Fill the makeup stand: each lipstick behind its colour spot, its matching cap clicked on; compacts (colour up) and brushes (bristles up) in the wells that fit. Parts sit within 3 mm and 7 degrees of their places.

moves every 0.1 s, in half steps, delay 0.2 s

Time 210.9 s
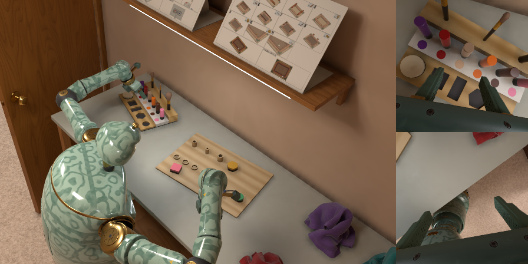C541 R526805479501600500533500406110e514768410 L447827689534589531566501424061e371792632

L574484408497528502496
L573488406497530502500
L571490407497530502497
L570496406496530505500
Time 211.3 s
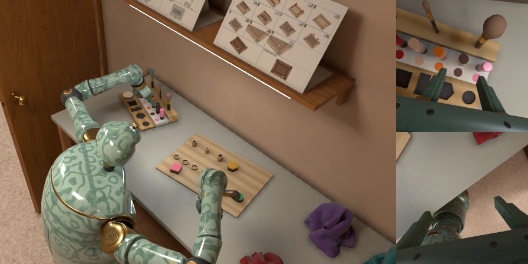C541 R526805480501600500533500406110e514768410 L462824671537590522550501413054e377792636

L567500408498530504496
L567506405498532504500
L567510405498534504497
L566510406498534504500
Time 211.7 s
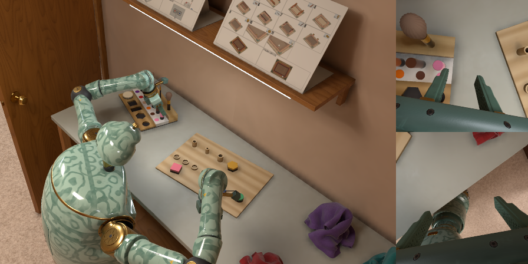C541 R526805480501600500533500406110e514768410 L479824649537592511527501404047e389792640

L565512405500534503496
L565512405500536503500
L563512406500536503497e588506506
L563510406498534504500
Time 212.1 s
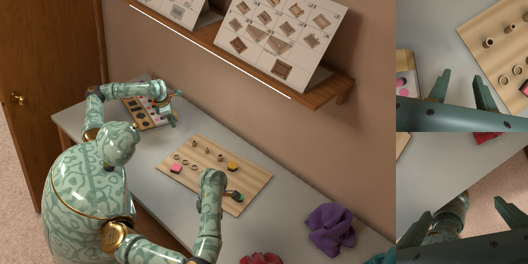C541 R526805480501600500533500406110e514768410 L492826632537593503506501400040e406795644

L562510404500534503500
L561512403500534503500
L560512405500534503500
L560510405502534503500
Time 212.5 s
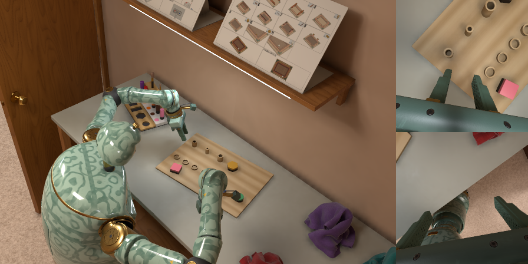C541 R526805480501600500533500406110e514769410 L505829613533594493480500402037e426796643

L559510404502532503500
L558510402501532502500e596502459
L557512405501530502500
L557512405501530502500
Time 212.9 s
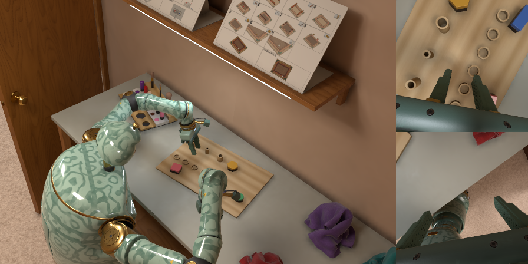C541 R526805479501600500533500406110e514768410 L518832593528595487457500409037e447798636

L556512403502528503500
L556512403502528503500
L553510408503524500500
L545514419503520500500
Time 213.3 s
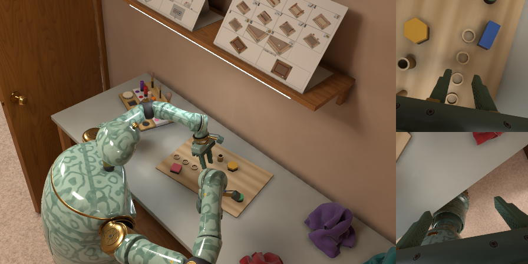C541 R526805480501600500533500406110e514768410 L531834573522596483439500421037e466799623

L537516434501516502500
L524518458500510500500
L512516479499506498500
L504510492
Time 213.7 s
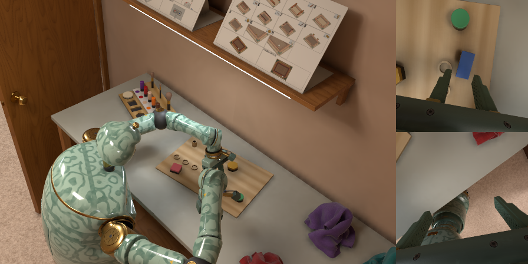C541 R526805479501600500533500406110e514768410 L540838557517597482428500430037e477801611

hold
hold
hold
hold
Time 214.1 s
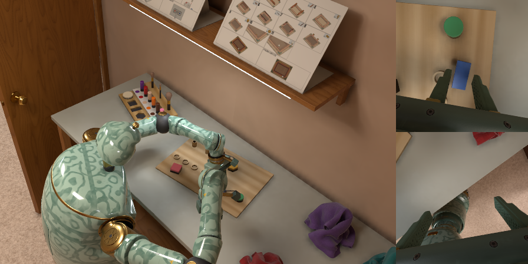C541 R526805479501600500533500406110e514768410 L542839555518597481427500432037e477802610

hold
hold
L498498501
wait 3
L498512501
L498524501
L500528500
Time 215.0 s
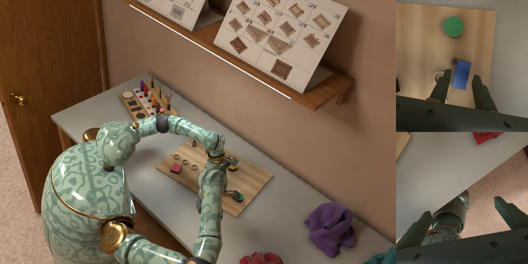C541 R526805479501600500533500406110e514768410 L541840556518597481427500431037e477802610

L500522500
L499516498
L497508500
L500502500
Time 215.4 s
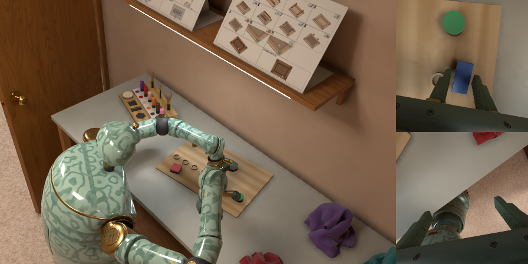C541 R526805479501600500533500406110e514768410 L541845556518597481427500431037e477806610

L500500500
hold
L497500500500500500463
hold
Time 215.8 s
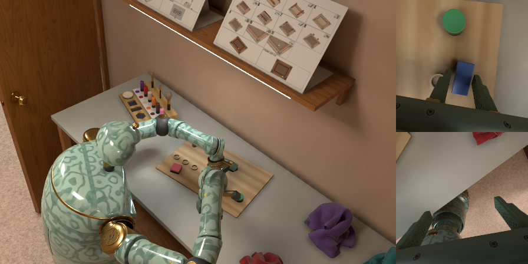C541 R526805479501600500533500406110e514768410 L542846556518597481427500431037e477806610

hold
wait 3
L500484500
L498468501
L496448508
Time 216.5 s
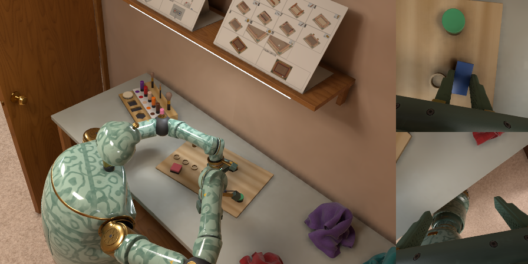C541 R526805479501600500533500406110e514768410 L541845556518597481427500431027e477806610

L487440519500496500500
L475450545500490500500
L462468571501486502500
L452480591501482502500
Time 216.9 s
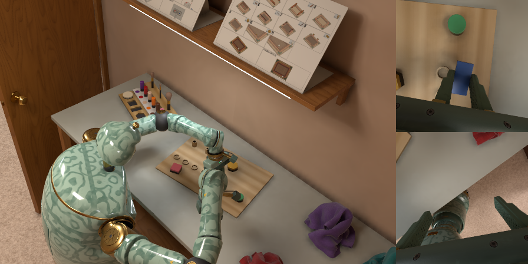C541 R526805479501600500533500406110e514768410 L539835560519597482429500429027e475799614

L446484597500480500500
L442486598500478500500
L440488599501478502500
L439488600501476502500e411484558
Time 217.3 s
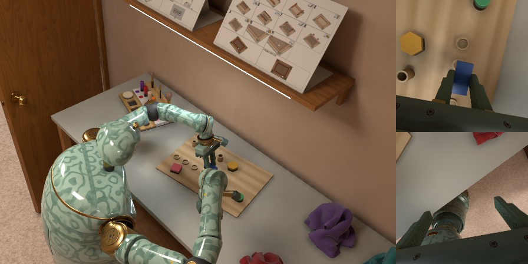C541 R526805479501600500533500406110e514768410 L528831579521596485440500420027e460797628

L439488597500476503500
L436488597498474501500
L435488595500472500500
L435488595501472502500
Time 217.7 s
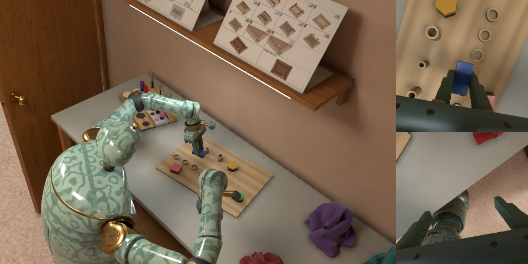C541 R526805479501600500533500406110e514769410 L515829599523597488455500411027e442795639

L435486595501472502500
L433486595501472502500
L431488596501470502500
L430488592500470500500
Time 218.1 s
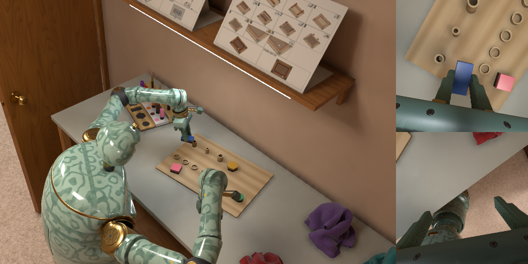C541 R526805479501600500533500406110e514769410 L501826619525597493474500403027e422794644

L430488592500470500500
L427488591501472502500
L426488589501472502500
L425486588501472502500
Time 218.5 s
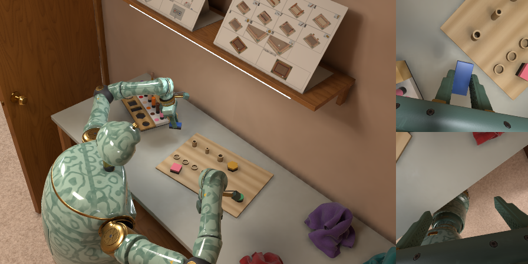C541 R526805480501600500533500406110e514769410 L487824638526597499495500400027e404793644

L425486588500472500500
L424490586500472500500
L421494586501472502500
L420498584501474502500e450502484
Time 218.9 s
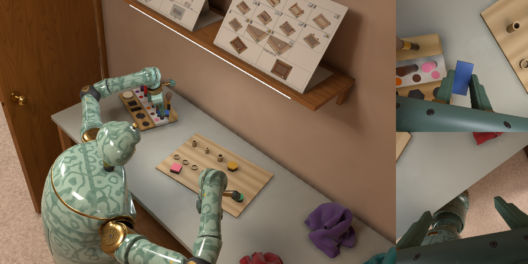C541 R526805479501600500533500406110e514769410 L471821656525597504515500401027e390792641

L422504583501476502500e457508484
L422518580501476502500e458508483
L424534576500478500500e461508483
L426550572502480499500
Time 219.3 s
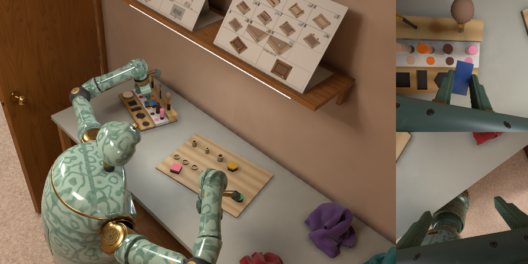C541 R526805480501600500533500406110e514769410 L454823673523597508533500405027e381793637

L433558565503482500500
L447560550503486500500
L464556533501490502500
L478546518
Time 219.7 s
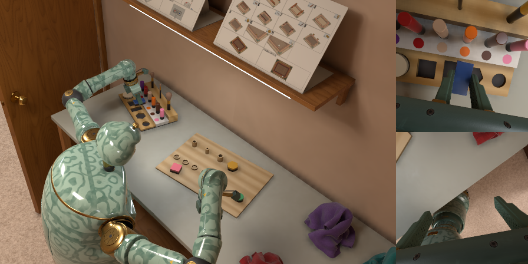C541 R526805480501600500533500406110e514769410 L439836687522597512545500411027e374795634

L490530507502498499500
L497514502
hold
hold
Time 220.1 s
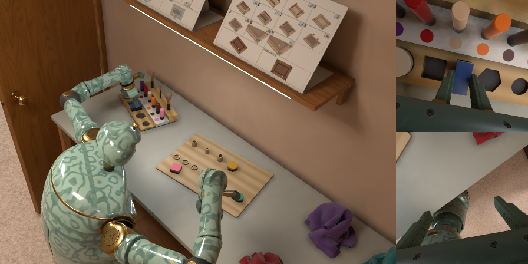C541 R526805480501600500533500406110e514769410 L437842688522597512547501412027e372795633

hold
hold
L502498499
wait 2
L499498498
hold
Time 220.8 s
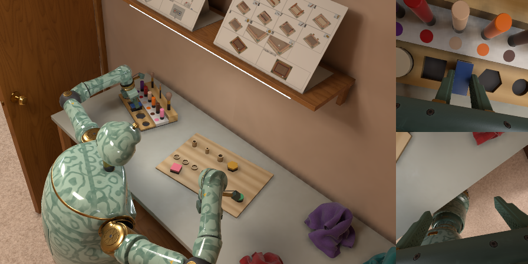C541 R526805480501600500533500406110e514769410 L437841688522597512547501412027e373795633

hold
L499500498
L499504498
L499508498
L499510498
L500510500
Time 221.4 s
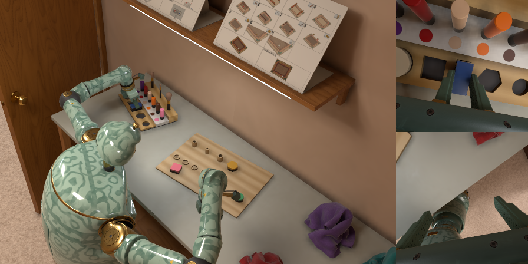C541 R526805480501600500533500406110e514769410 L437842688522597512547501412027e372795633

L500510500
L500510500
L499510498
L499510498
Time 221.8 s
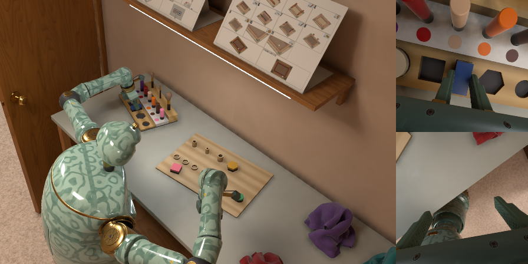C541 R526805480501600500533500406110e514769410 L438845688522597512547501412027e372795633

hold
hold
hold
L500502500498500501510
hold
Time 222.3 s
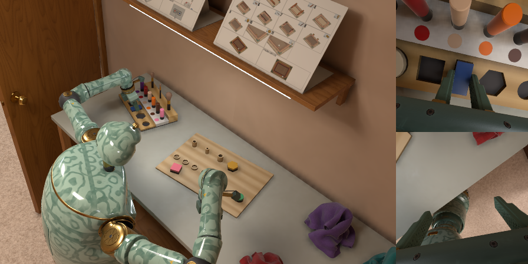C541 R526805479501600500533500406110e514769410 L437846688522597513547501412027e372795633

hold
hold
hold
hold
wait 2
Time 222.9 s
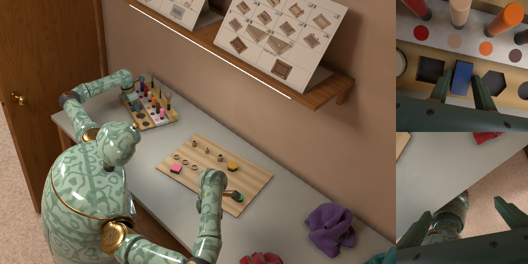C541 R526805480501600500533500406110e514769410 L437846688522597512547500412037e373795633

L497498500
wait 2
L500498500
L500486500
L500470500
L505446497
L515432490500496500500
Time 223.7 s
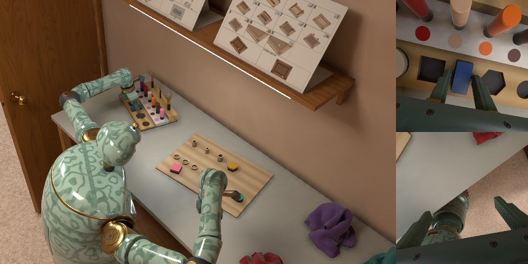C541 R526805480501600500533500406110e514769410 L437843688522597512547500412037e373795633

L537434476500490497500
L561448461500484497500
L577458450502480499500
L582464439500478500504
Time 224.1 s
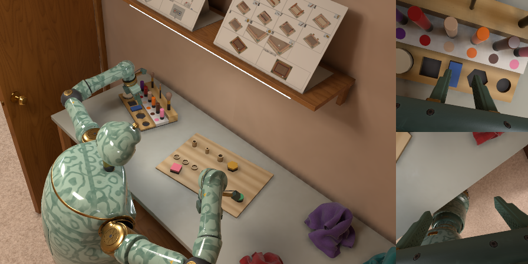C541 R526805479501600500533500406110e514769410 L445831684522596514553500415037e376793635

L582472429500478497500
L577480423500478497504
L571488417500478497500
L568498412500476497505
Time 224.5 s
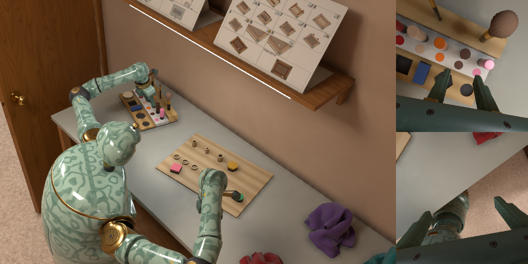C541 R526805480501600500533500406110e514769410 L462825670520596519565501424046e385792639

L563508409502476499500
L556512406502478499505
L550514401500480497500
L544516400500480497505e567502511
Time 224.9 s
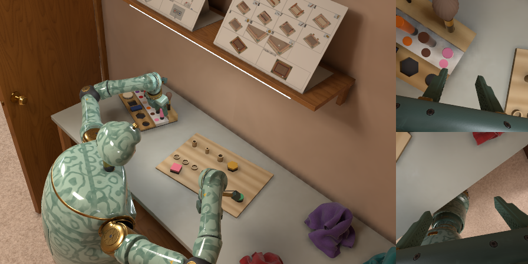C541 R526805480501600500533500406110e514769410 L476826652518595524577501436056e397794642

L540518398500480497500
L537516397502480499500
L532518394500482500500
L528516391500482500500
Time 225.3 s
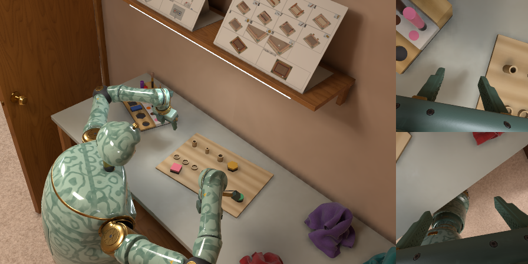C541 R526805479501600500533500406110e514769410 L485829631516595528585501447061e412794644

L523516391500484497500
L519516393502486499500
L515516391502486499500
L513516395502486499500
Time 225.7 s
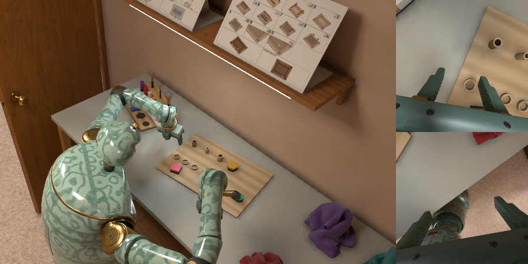C541 R526805480501600500533500406110e514769410 L491833608514594531590501457061e433792642

L510518407499490498500
L507520427499492498500
L502520452
L502518472500498500500
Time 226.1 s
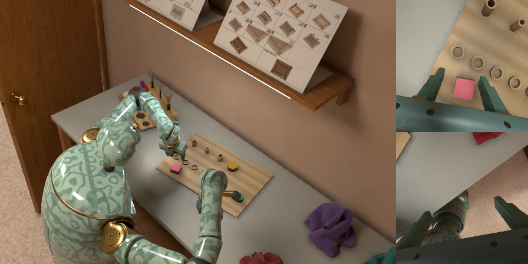C541 R526805479501600500533500406110e514769410 L493837589512594533593500464061e451787634

hold
hold
hold
L498512497
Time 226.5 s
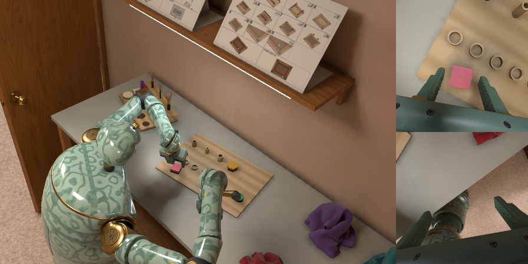C541 R526805479501600500533500406110e514769410 L494839585512594533594500465061e455787632

L498526494500502497500
L499530496
L499524498
L500516500
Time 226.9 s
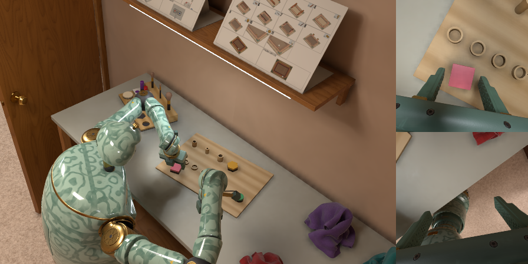C541 R526805479501600500533500406110e514769410 L494844585513593533593499465061e456790631

L500510500
hold
hold
hold
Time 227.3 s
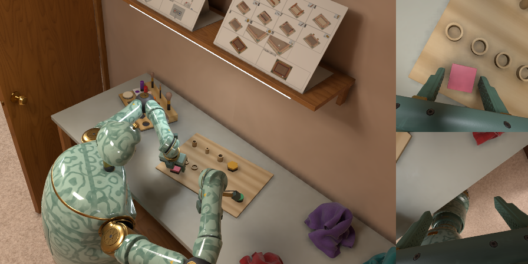C541 R526805479501600500533500406110e514769410 L494846585513593533593499464061e456792631

L499498498500500500460
L499498498500500500460
L500500500500500500460
L498500501500500500490
L498500501500500500490
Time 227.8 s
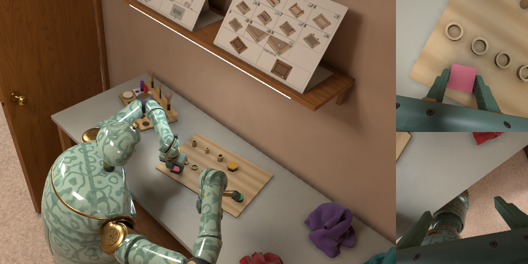C541 R526805479501600500533500406110e514769410 L494846584513593533593499464041e456792631

L498500501500500500490
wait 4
L498486501
L499470508500498500500
L496456530500492500500
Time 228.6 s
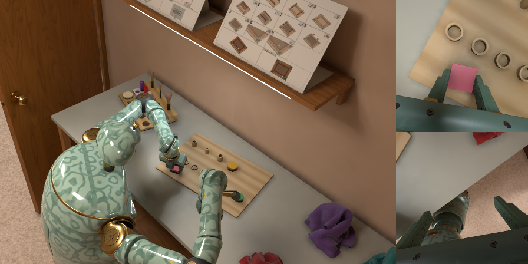C541 R526805479501600500533500406110e514769410 L494846585513594533593500464041e456792632

L493450552500486500500
L488456580500478500500
L486466601500474500500
L483474610500472500500
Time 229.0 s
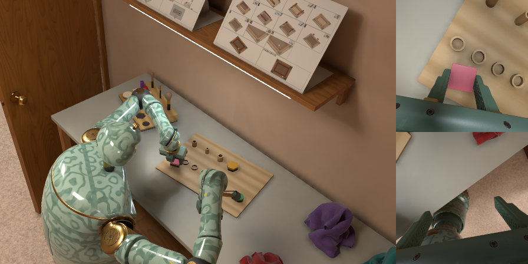C541 R526805479501600500533500406110e514769410 L493837592511594533596499471041e447786636

L480474613500472500500
L476472611501474502500
L473472610503476500500
L472474609503476500500
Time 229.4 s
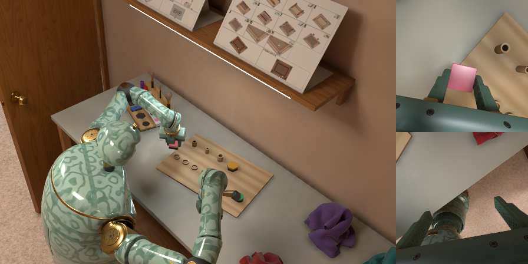C541 R526805479501600500533500406110e514769410 L488831618503594534600499492041e429786642

L469474608500478500500
L465472609500480500500
L462472606503480500500
L458474603503480500500
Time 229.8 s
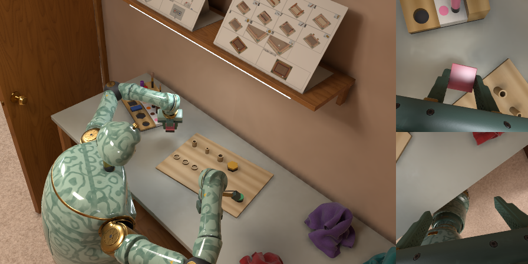C541 R526805479501600500533500406110e514769410 L482826638498594533600500507041e415788644

L453478602501482502500
L448486603501482502500
L444492601503482500500
L438496599503484500500
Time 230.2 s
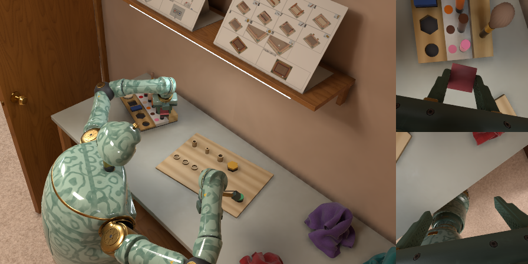C541 R526805479501600500533500406110e514769410 L473822659493594533598501520041e407790644

L431496593502484499500
L427498587500484500500
L423500585501486502500
L418512578501486502500
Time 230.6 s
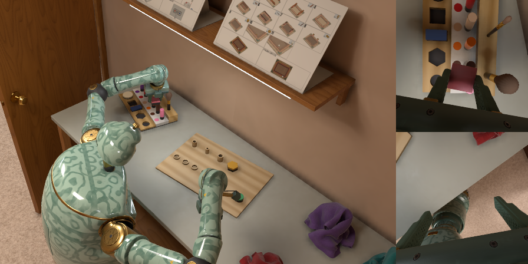C541 R526805480501600500533500406110e514769410 L459821679489594532595500532041e398792643

L417528569503486500500
L420546560503486500500
L426560548503488500500
L441566535
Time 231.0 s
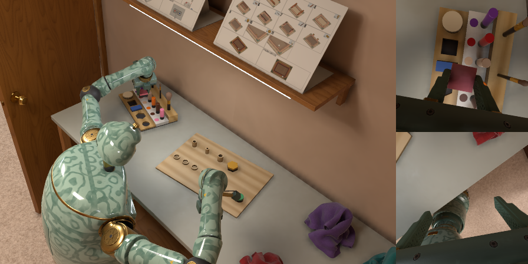C541 R526805480501600500533500406110e514769410 L442825694485594530591501542041e390794641

L461564521500496500500
L480548510
L491532504
L498514501
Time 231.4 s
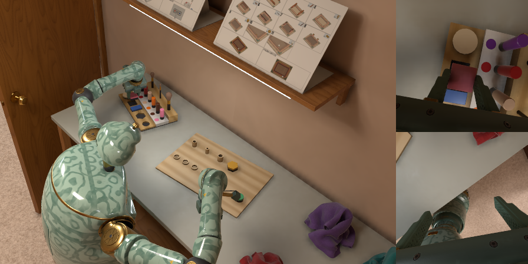C541 R526805480501600500533500406110e514769410 L431838700483594529589501546041e385796639

hold
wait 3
L499502498
L500506497
L500510497
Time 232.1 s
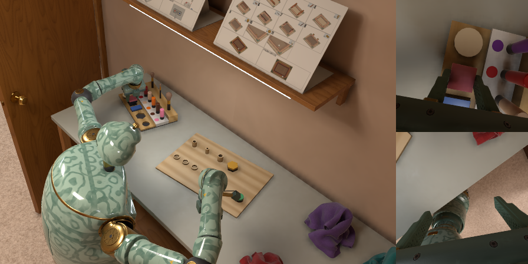C541 R526805480501600500533500406110e514769410 L430841700483594530589501546041e384796639

L500510497
L499510498
L498510501
L500510500
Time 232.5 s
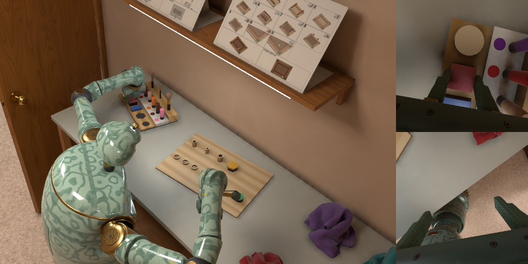C541 R526805480501600500533500406110e514769410 L431843700483594530589501546041e384796639

L500510500
L499510498503500500500
L499508498
L499504498500500500500
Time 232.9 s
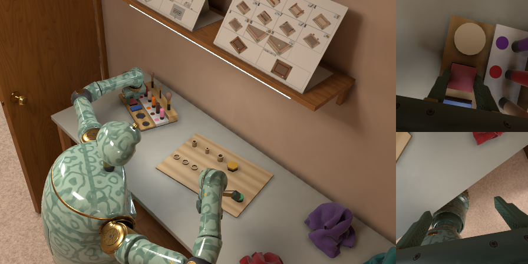C541 R526805480501600500533500406110e514769410 L431846700483594530589501546041e384796639

hold
hold
L500500500500500500500
hold
